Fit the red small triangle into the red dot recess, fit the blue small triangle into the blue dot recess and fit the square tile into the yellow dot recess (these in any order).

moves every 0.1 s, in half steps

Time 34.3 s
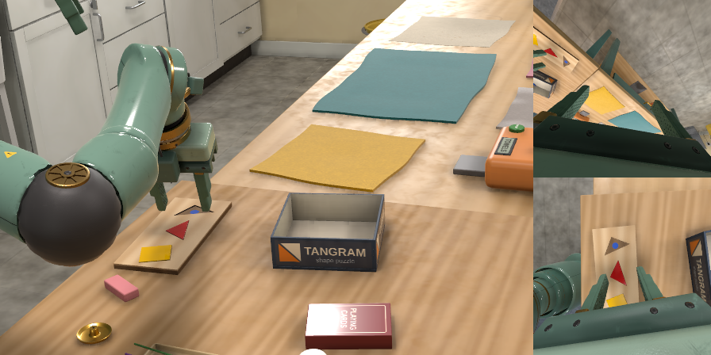C524 R463626520506594534598501481050e449585431 L421578588534594508476500597110e381527652

R569474467488556503500
R577478464486562505490
R579486462487562507500
R578494460487564507491
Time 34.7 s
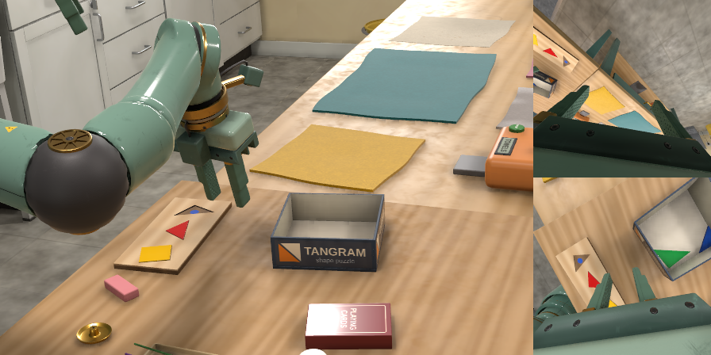C524 R480622513514597520580501440037e451578433 L421578588534594508476500597110e381527652

R578498460489564507500
R579500462491564509490
R581502462491564511500
R579502462491564511491
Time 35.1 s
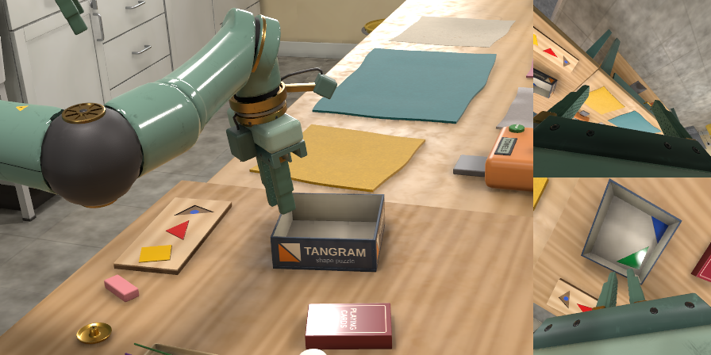C524 R497622504512599507542501409018e455574439 L421578588534594508476500597110e381527652

R577500462493562511500
R577500462497560512500
R569500465499556510500
R556502472499546508492
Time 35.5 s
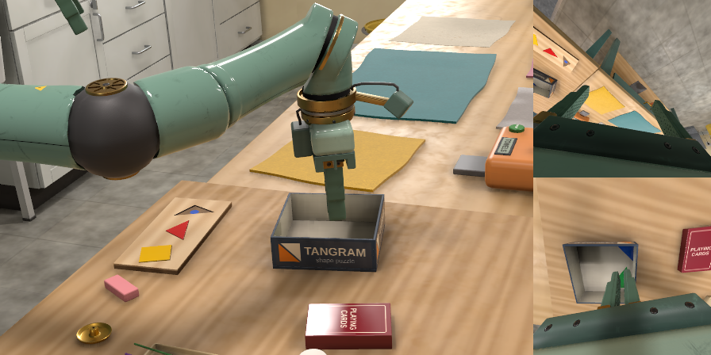C524 R514622497503600500498501400008e458571448 L421578588534594508476500597110e381527652

R540500482498532504500
R525500488498520502500
R511500493500510500500
hold
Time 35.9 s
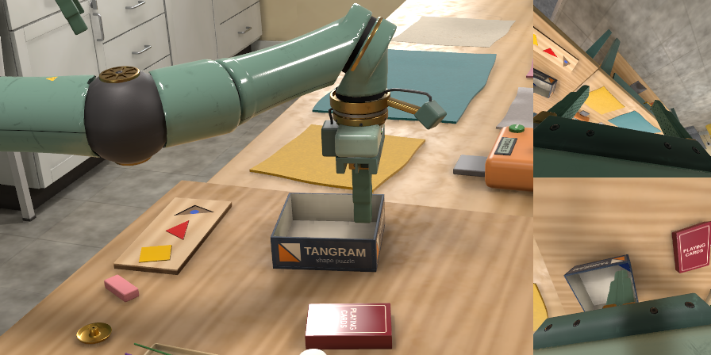C524 R520622494500600500481500402000e460571454 L421578588534594508476500597110e381527652

hold
R500500500500500500500
hold
hold
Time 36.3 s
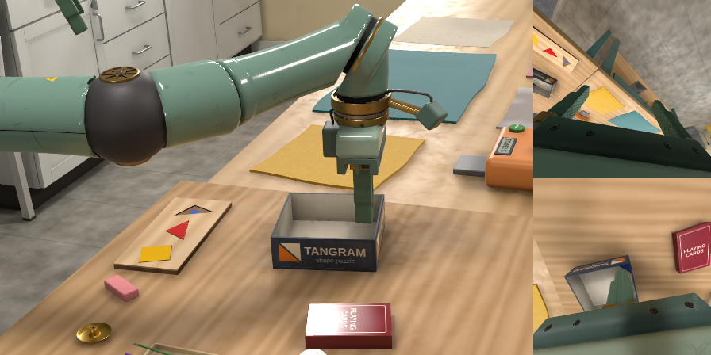C524 R520623494500600500480500402000e460571454 L421578588533594508476500597110e381527652

R498498500
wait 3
R498512502
R498526504500498500500
R498538502e500512502
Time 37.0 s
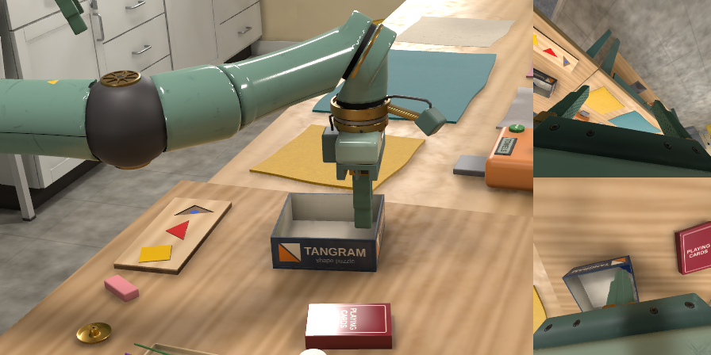C524 R520625494500600500481500402000e460572454 L421578588534594508476500597110e381527652

R498544500
R498542500
R498534500
R498524500
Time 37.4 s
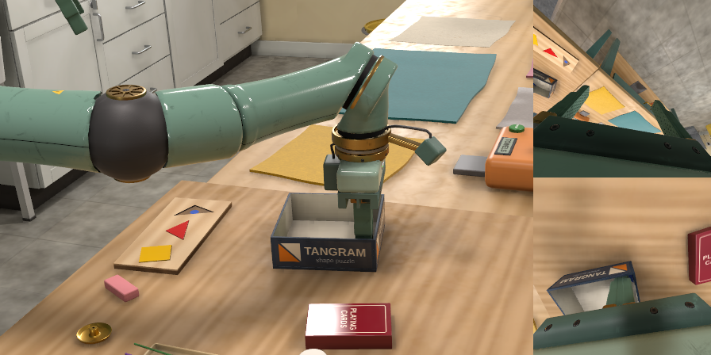C524 R520634494500600500481500402000e460576454 L421578588533594508476500597110e381527652

R498516500
hold
hold
hold
R498506502
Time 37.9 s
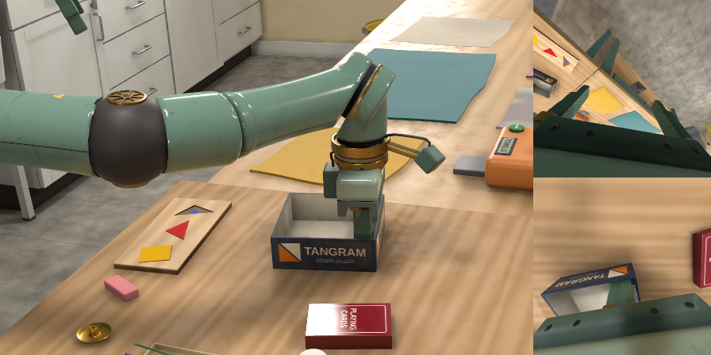C524 R520636494500600500481500402000e460577454 L421578588534594508476500597110e381527652

R497508506
R495510511
R491512515
R492512517
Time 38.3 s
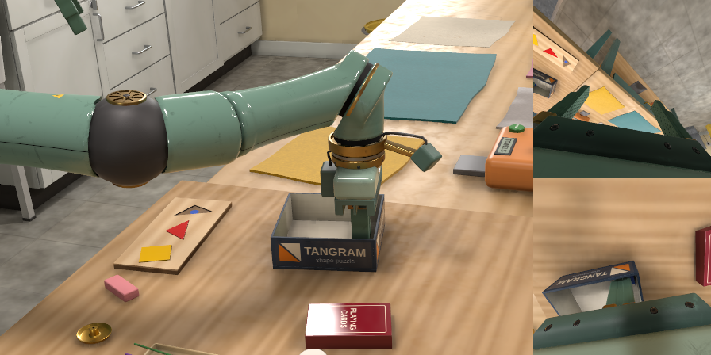C524 R519636496501600500481500402000e460577454 L421578587534594508476500597110e381527652

R490512519
R490514521
R490512521
R488514521
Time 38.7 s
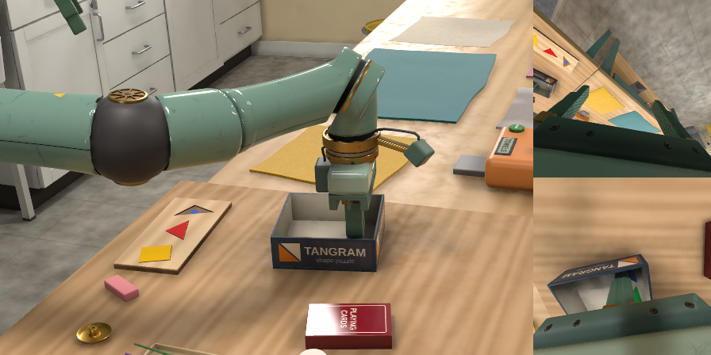C524 R518636499501600500481500402000e460577456 L421578588534594508476500597110e381527652

R490512519
R490514519
R490514519
R488514521
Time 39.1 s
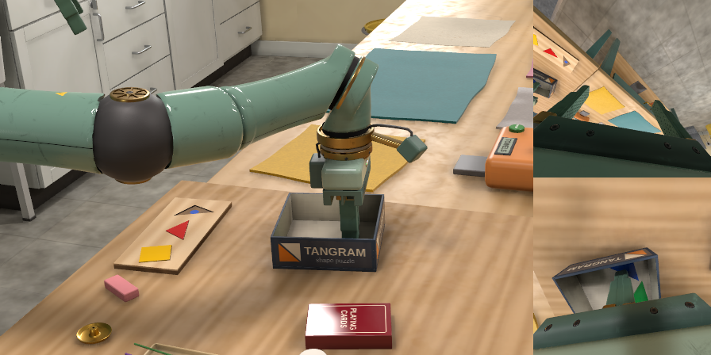C524 R516636503501600500481500402000e460577457 L421578587534594508476500597110e381527652

R488514521
R491512515
hold
hold
